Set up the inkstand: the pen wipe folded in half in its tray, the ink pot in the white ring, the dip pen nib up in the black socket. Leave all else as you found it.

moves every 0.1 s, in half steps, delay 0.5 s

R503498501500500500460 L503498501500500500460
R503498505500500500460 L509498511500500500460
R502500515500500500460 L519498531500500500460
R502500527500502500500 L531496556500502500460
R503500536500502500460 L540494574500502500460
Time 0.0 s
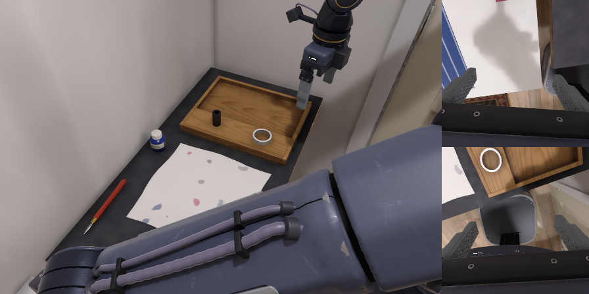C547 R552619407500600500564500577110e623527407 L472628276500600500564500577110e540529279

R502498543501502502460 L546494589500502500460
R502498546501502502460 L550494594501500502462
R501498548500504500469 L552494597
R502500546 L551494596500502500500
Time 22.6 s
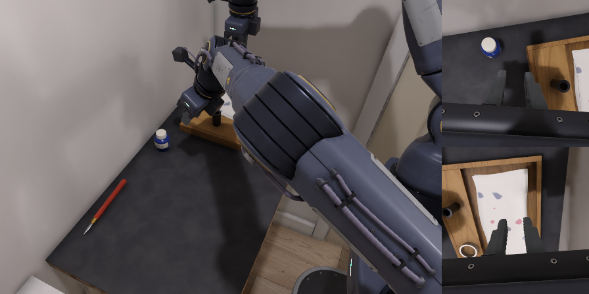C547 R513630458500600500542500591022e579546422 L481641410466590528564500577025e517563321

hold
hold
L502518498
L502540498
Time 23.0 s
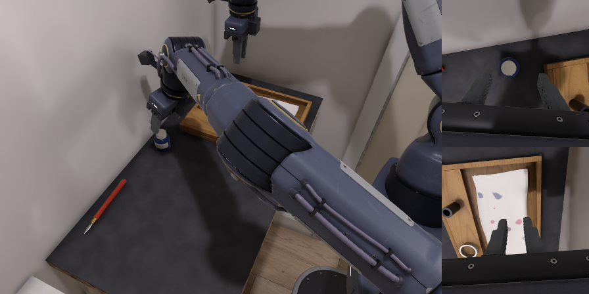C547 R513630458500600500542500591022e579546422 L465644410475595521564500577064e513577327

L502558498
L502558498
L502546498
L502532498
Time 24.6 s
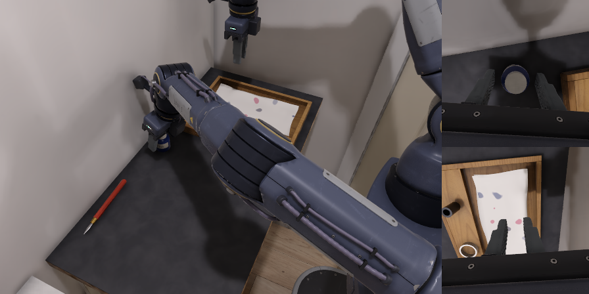C547 R513630458500600500542500591022e579546422 L463660409476595520564500577050e511586329

hold
L502486498
L502470498
L506448499
L516432498e505470493
L539428499
L561432498
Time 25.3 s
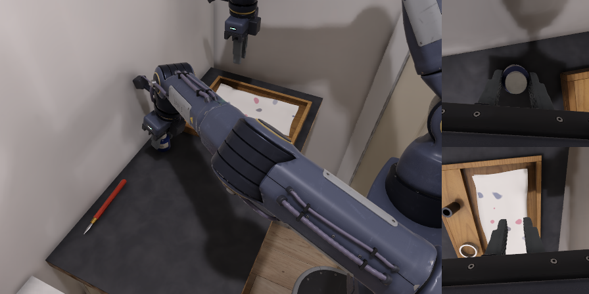C547 R513630458500600500542500591022e579546422 L463660409477595520564500577036e511586329

L584452499
L597474501
L603492503
L603496501e524464499
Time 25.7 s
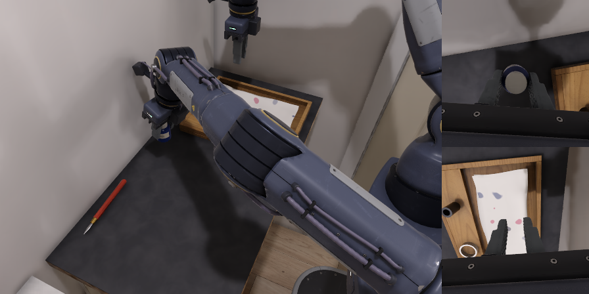C547 R513630458500600500542500591022e579546422 L465649410476595520564500577036e512581328

L605498503e525468502
L605498501e528470508
L607498502e534472513
L603500501e534476515
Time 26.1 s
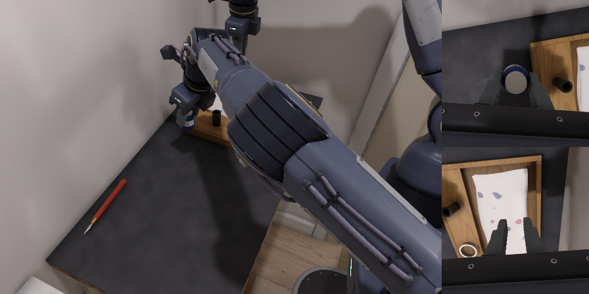C547 R513630458500600500542500591022e579546422 L482641410476595520564500577036e516568324

L597508502e533484519
L586516501500500500500e530490522
L566528499
L543532498
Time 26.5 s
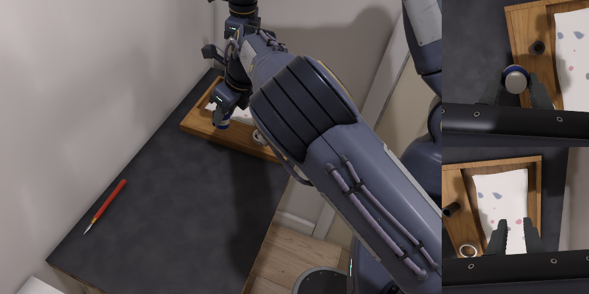C547 R513630458500600500542500591022e579546422 L504641411476595520564500577036e522560325

L522528497
L510518498
hold
L500502498
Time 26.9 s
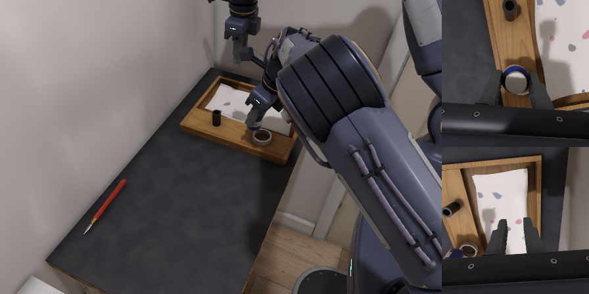C547 R513630458500600500542500591022e579546422 L523643412476595520564500577036e529556328

hold
hold
L502500498
L503504497
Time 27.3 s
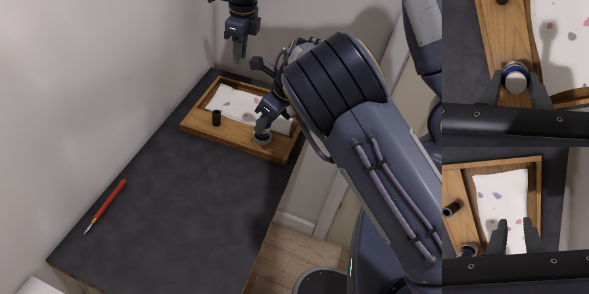C547 R513630458500600500542500591022e579546422 L527649412476595520564500577036e531557331

L503508497
L502510498
L500512498
L502512498
L502510498
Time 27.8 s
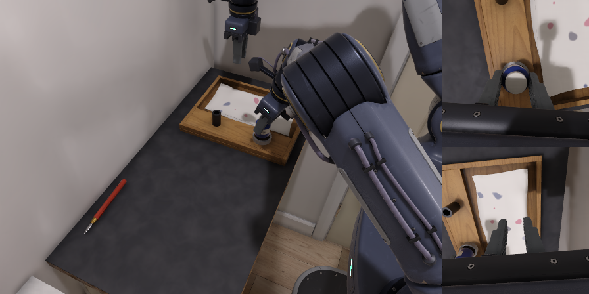C547 R513630458500600500542500591022e579546422 L527649412476595520564500577036e531557331

L502508498
hold
hold
hold
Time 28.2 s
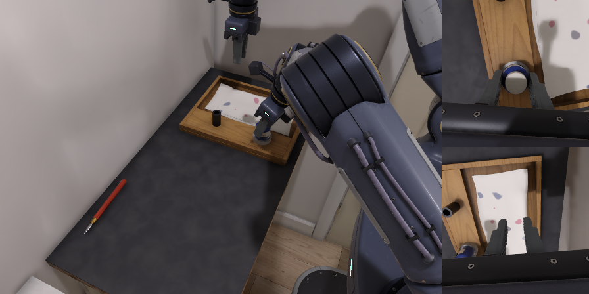C547 R513630458500600500542500591022e579546422 L527652412476595520564500577036e531558332

L502498498500500500520
hold
hold
hold
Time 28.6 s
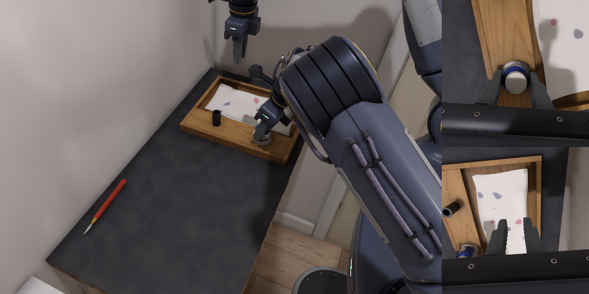C547 R513630458500600500542500591022e579546422 L527654412476595520564500577036e531559333

hold
hold
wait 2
L502484498
L500466498
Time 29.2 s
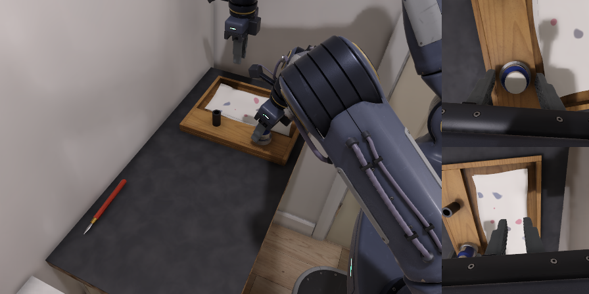C547 R513630458500600500542500591022e579546422 L527654412476595520564500577056e531559333

L494444493500504502500
L482434486500510502500
L455442471503522503500e468478442
L430460454503532505506e450486425
L413482444504538507500
L411494444504538507500
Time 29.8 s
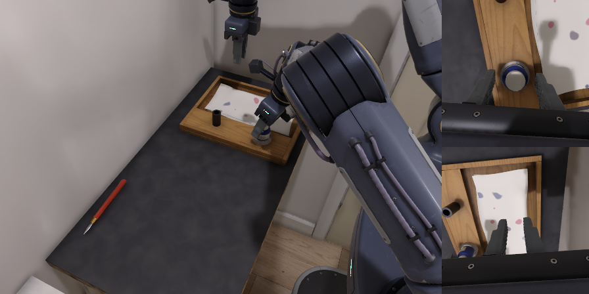C547 R513630458500600500542500591022e579546422 L527649412476595520564500577056e531558332

L409502445504538507500
L409502443504538507500
L411502442504538507500
L409502443504538507500
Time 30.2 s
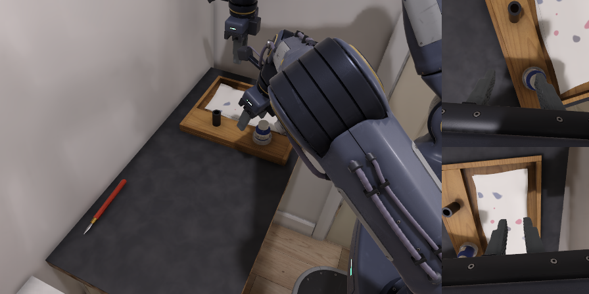C547 R513630458500600500542500591022e579546422 L516639405477594526577501564056e526553320

L407502443504540507500e451546419
L407504443506540507500e451554421
L411504442506538507500e459556429
L409502441504538509500e465558436
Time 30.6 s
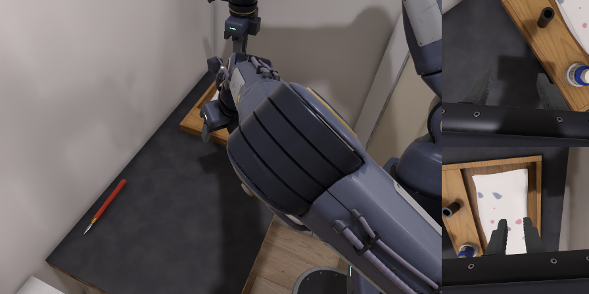C547 R513630458500600500542500591022e579546422 L497639394481592534591504541062e515554304

L409502443504540509500
L411502444504540507500
L411508444504538507500
L414514446504538507500
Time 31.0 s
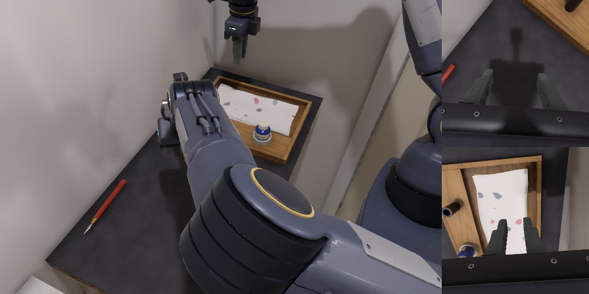C547 R513630458500600500542500591022e579546422 L478640383487590542599508515062e506562287

L423524452504536507500
L438530461504530507500
L455532471501522506500
L468528478501518504500
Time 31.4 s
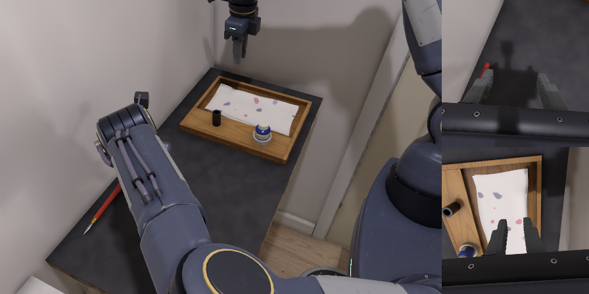C547 R513630458500600500542500591022e579546422 L459641371495588547598513487062e499574276

L485516489
hold
L500498500500500502500
hold
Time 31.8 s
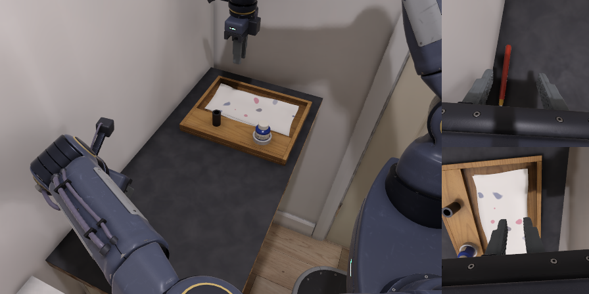C547 R513630458500600500542500591022e579546422 L444646362502587550592518465062e495587274

hold
hold
hold
L502496500
L504496501
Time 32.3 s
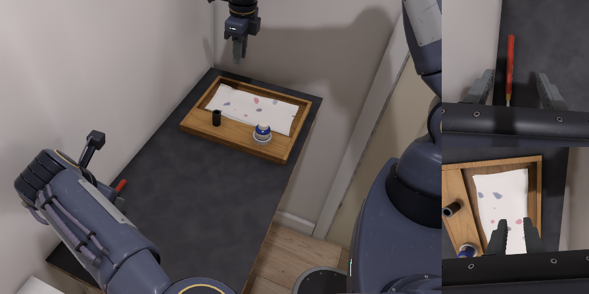C547 R513630458500600500542500591022e579546422 L440649360504587550589519459062e494592276

hold
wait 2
L500520500500498500496
L500540500500496500500
L500554500500496500500
